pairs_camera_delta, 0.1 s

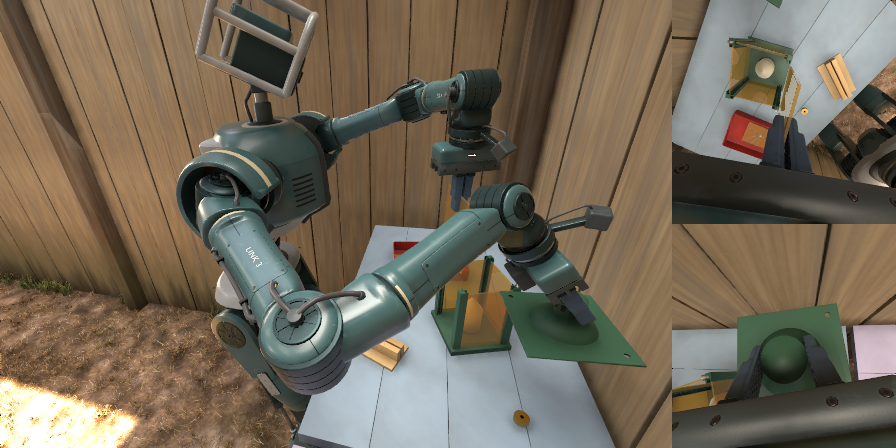R 359 119 487, 67 68 29, -8 46 -89, 45. L 241 -39 629, 7 86 51, -99 11 -5, 3. Base. Camera 614, -6 -89 -45

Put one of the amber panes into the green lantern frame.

R: position x=-1 y=-1 z=+0 grip=-10 | L: position x=+6 y=+11 z=+6 rotation rx=+0.2 ry=+1.5 rz=+0.7 grip=-3 | base forward=+0 left=+0 turn_left=+0.0
